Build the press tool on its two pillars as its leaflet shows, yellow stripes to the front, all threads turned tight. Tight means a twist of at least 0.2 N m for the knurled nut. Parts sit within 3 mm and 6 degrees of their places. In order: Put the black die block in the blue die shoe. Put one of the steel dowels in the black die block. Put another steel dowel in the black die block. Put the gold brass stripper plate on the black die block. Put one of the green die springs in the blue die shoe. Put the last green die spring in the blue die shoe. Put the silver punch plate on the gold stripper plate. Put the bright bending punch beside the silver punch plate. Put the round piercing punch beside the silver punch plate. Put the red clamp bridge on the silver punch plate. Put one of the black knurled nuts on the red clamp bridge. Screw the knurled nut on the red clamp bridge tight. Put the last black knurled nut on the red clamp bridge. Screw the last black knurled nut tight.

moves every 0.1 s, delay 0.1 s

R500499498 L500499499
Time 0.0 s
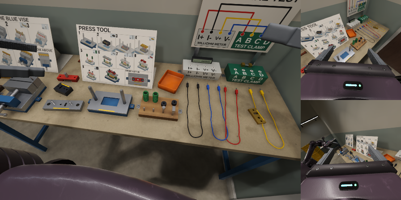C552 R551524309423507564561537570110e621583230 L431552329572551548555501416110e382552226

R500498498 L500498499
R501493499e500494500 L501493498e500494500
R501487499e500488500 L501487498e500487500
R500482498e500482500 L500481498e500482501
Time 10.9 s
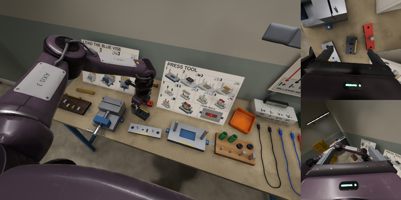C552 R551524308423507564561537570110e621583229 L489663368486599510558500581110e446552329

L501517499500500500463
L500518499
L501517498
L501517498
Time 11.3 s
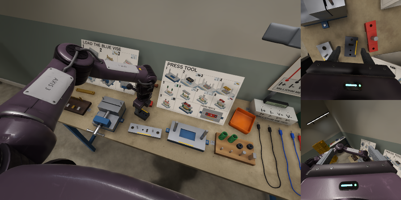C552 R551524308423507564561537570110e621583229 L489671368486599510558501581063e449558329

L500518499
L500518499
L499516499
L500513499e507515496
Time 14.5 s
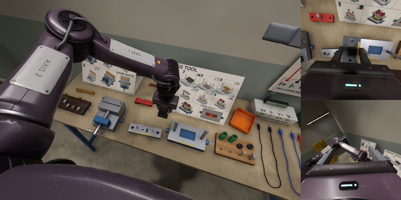C552 R551524308423507564561537570110e620582229 L524645349506598517593501462050e457536328

L536495478500533500500
L535497478500533500500
L534499479500532499500
L531503480500532499500
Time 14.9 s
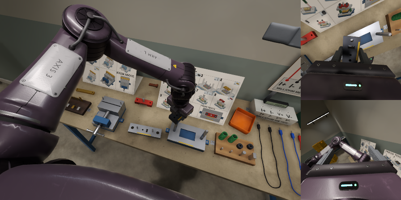C552 R551524308423507564561537570110e620582229 L540644339512599511561501421050e468535326

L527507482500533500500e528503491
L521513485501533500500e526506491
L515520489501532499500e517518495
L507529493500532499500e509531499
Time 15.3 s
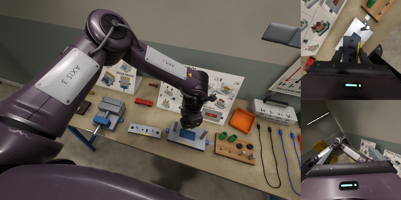C552 R551524308423507564561537570110e620582229 L552649332516599504515501401050e479536323

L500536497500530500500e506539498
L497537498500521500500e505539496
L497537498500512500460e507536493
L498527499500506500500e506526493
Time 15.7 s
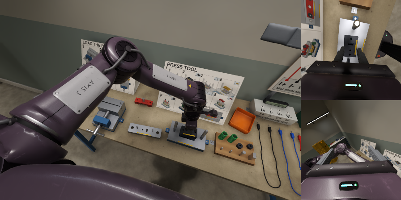C552 R551524308423507564561537570110e620582229 L555664330516599496472501404040e483551322

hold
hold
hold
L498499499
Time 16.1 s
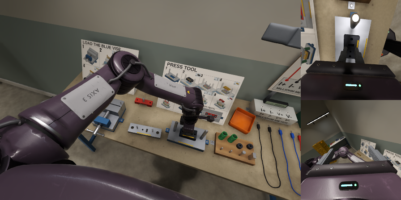C552 R551524308423507564561537570110e620583229 L555671330516599495467501406016e484558320

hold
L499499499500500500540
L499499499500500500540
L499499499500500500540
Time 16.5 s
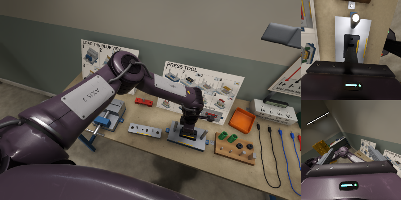C552 R551524308423507564561537570110e620582229 L555671330516599495467501405000e484558320

L498499499500500500540
L498499499500500500540
L498499500500500499540
L499499500500500499532
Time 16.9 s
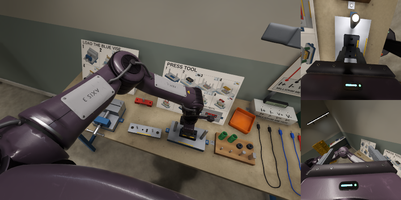C552 R551524308423507564561537570110e620582229 L555671330516599495467500405038e484558320

hold
hold
hold
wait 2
L500505498499500497500
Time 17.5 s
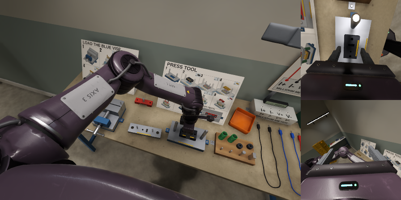C552 R551524308423507564561537570110e620582229 L555671330517598495467501405063e484558321

L501511498499500495500
L501512499499500494500
L501510500498500494500
L500505500
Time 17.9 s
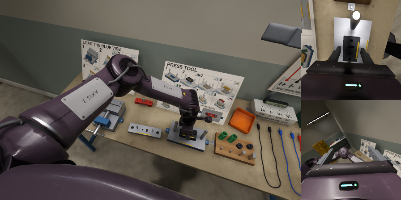C552 R551524308423507564561537570110e620582229 L556675330522597493467501406063e481561321

L499501499
hold
hold
L499499499500500499460
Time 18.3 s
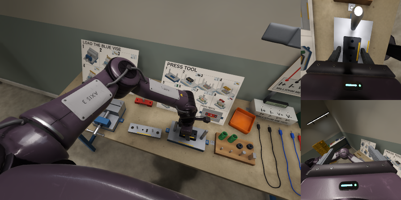C552 R551524308423507564561537570110e620583229 L556677330525597492467501405063e481563321

L498499499500500499460
L498499499500500500460
L499499499500500500460
L499499500500500500490
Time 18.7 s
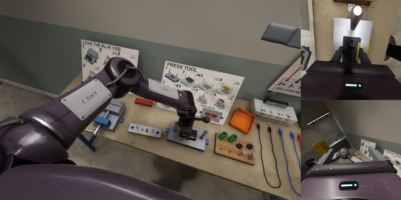C552 R551524308423507564561537570110e620582229 L556677330525596492467501405050e480563321

L499499500500500500490
L499499500500500500490
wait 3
L499498500
L498495500501500502500
L497491500502500504500
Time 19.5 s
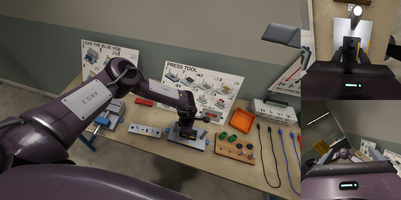C552 R551524308423507564561537570110e620582229 L556677330525597492467501405050e480563321

L498490500502500506500
L498491500502501506500
L498493500e507500497
L498495499501500501500e502504499
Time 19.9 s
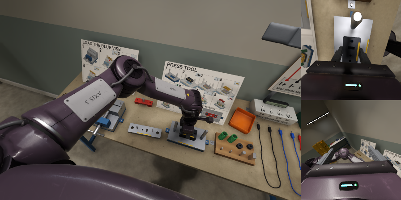C552 R551524308423507564561537570110e620582229 L555675330516599495466500406050e484560319

L497497499e501502499
hold
hold
L497496500503499501500
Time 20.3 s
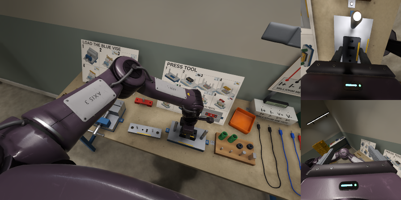C552 R551524308423507564561537570110e620582229 L555674330516599495467501406050e484561319

L495496501506499502500
L496498500506499502500
L497499499504500502500
L498500498502500501500
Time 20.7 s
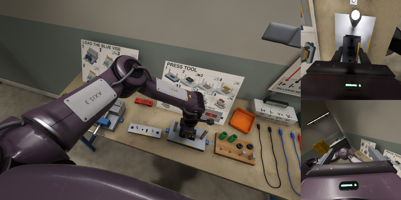C552 R551524308423507564561537570110e620582229 L554675331513599502468506406050e485560319

L499499498
L500499496
L501495495
L501495495499500499500
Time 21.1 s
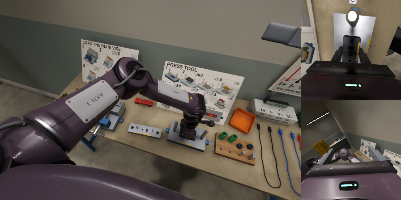C552 R551524308423507564561537570110e620582229 L555676330512599503468507406050e486561318

L500496496498500499500
L499499497495501499500
L499500498493501498500
L498501498493500498500
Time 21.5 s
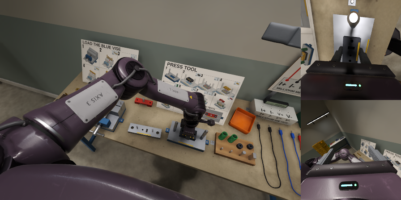C552 R551524308423507564561537570110e620582229 L555676329514599498468503405050e486561318

L498502499496500499500e498512497
L497502499497500500500
L497501499
hold
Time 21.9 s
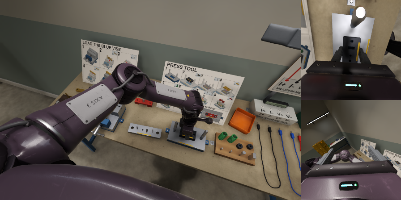C552 R551524308423507564561537570110e620583229 L555678330515599492468497405050e485565317

hold
L498499499500500500510
L498499499500500500507
hold
hold
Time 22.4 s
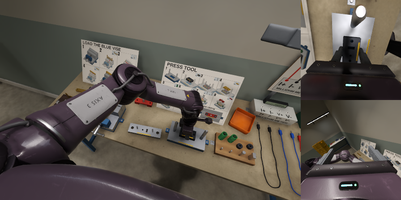C552 R551524308423507564561537570110e620583229 L555678330515599493468498405050e485566318

hold
hold
L498497499
L498487499
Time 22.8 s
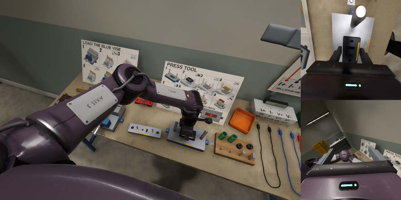C552 R551524308423507564561537570110e620583229 L555678330515599492468498405057e485566318

L497476500500499499500
L495467502500498499500
L490462506499496498500
L482459513499491496500
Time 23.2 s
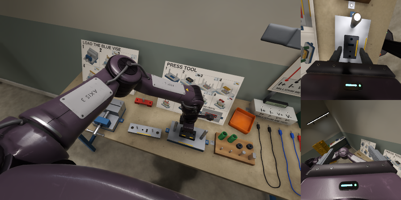C552 R551524308423507564561537570110e620583229 L554669331516599493469498405057e481559321

L474458519499487494500
L469459524499486493500
L466463527499485493500
L463471529500484493500
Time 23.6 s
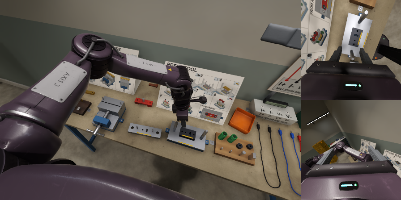C552 R551524308423507564561537570110e620583229 L544651339525597495486499401057e461549329

L460480532501484492500
L457488534501485492500
L455493535501486493500
L455498535501486493500
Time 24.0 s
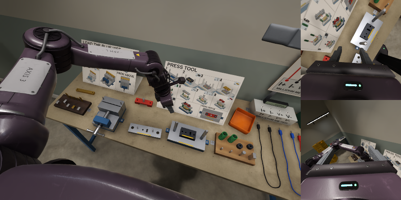C552 R551524308423507564561537570110e620583229 L527641354536593504510500401057e437546328

L456500536502485493500
L455500536502485494500
L455500535502486494500
L458500533503486494500
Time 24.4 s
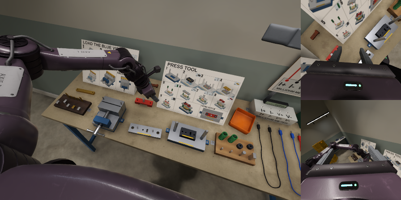C552 R551524308423507564561537570110e621583229 L508640370544589515532500405057e419548323

L463501529503488495500e483503490
L472501523502491496500e490502493
L482500515502494497500e495502497
L492499505501497499500
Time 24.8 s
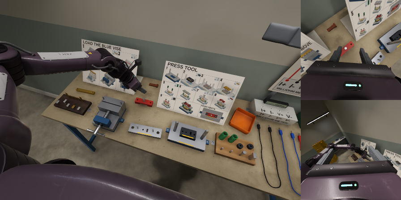C552 R551524308423507564561537570110e621583229 L492641384547584526549499413057e410550318

L498499500
hold
hold
hold
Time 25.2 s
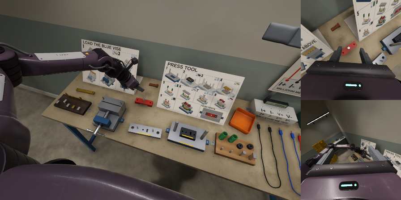C552 R551524308423507564561537570110e621582229 L490641386547584528551500414057e409549317

hold
L501499498
hold
hold
R503511499498501498460
